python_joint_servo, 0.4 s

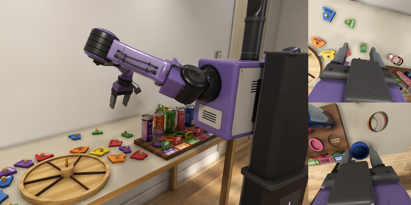R joints 134 63 36 131 -72 -73 67, 414 -242 110, 16 3 -99, 25 -97 1, 55. L joints 134 56 41 111 67 73 -135, 547 301 177, 36 10 -93, 26 -97 0, 68. Torso joints 679. Base. Camera -474 677 466, 84 -48 -25, -49 -87 4
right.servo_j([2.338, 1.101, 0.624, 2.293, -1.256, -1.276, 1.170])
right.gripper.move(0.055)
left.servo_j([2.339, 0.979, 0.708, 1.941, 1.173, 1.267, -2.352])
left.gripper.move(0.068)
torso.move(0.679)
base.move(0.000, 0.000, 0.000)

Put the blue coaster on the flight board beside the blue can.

right.servo_j([2.156, 0.738, 0.767, 2.259, -1.423, -1.079, 1.498])
right.gripper.move(0.049)
left.servo_j([2.340, 0.978, 0.709, 1.940, 1.175, 1.267, -2.354])
